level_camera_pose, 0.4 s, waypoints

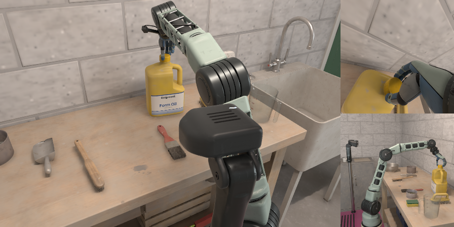R -25 407 1103, -2 100 -1, 8 1 100, 41, tips 14 12 105, 18 64 105, 4 66 105, -10 60 102, -23 61 92. Camera 1560, 0 54 84, 100 -1 0
R494602526498600499508501600041t500500500i500500500m500500500r500500500l500500500

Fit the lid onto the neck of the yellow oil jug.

R494603527499600499581501558026t501520497i499490499m500494499r500498499
